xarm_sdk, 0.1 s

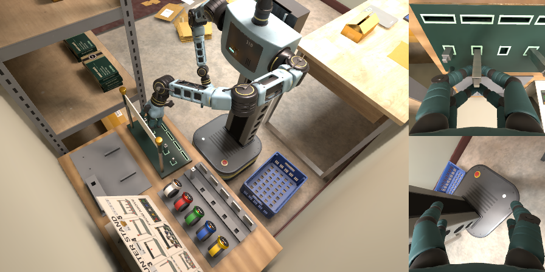R 63 -168 562, 6 61 -79, 63 -64 -45, 112, tips 19 -66 131, 19 66 131, -19 66 131, -19 -66 131. L 598 -22 939, 42 -2 -91, 5 100 0, 7, tips 19 12 130, 19 -12 130, -19 -4 128, -19 6 128. Base. Camera 860 562 1880, -39 -36 -85, -78 62 9
right.set_servo_cartesian([62.7, -168.2, 562.0, -150.4, -24.7, 31.1])
right.set_gripper_position(850)
right.move_thumb(18.6, -66.0, 131.1)
right.move_index(18.6, 65.9, 131.1)
right.move_middle(-18.6, 65.9, 131.1)
right.move_ring(-18.6, -65.9, 131.1)
left.set_servo_cartesian([597.9, -22.5, 939.0, -179.9, 25.0, 177.4])
left.set_gripper_position(57)
left.move_thumb(19.0, 11.9, 129.7)
left.move_index(18.6, -11.7, 130.1)
left.move_middle(-18.6, -4.2, 127.9)
left.move_ring(-18.6, 5.8, 128.0)
base.move(0.0, 0.0, 0.0)

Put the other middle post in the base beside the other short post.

right.set_servo_cartesian([62.8, -168.3, 561.9, -150.6, -24.7, 31.2])
right.move_thumb(18.6, -65.8, 131.2)
right.move_index(18.6, 65.7, 131.2)
right.move_middle(-18.6, 65.7, 131.2)
right.move_ring(-18.6, -65.7, 131.2)
left.set_servo_cartesian([598.0, -23.0, 937.4, -179.5, 24.7, 177.6])
left.set_gripper_position(0)
left.move_thumb(19.0, -7.0, 120.7)
left.move_index(18.6, 18.2, 111.1)
left.move_middle(-18.6, 19.6, 112.1)
left.move_ring(-18.6, -16.6, 113.6)
base.move(0.2, 0.0, 0.0)
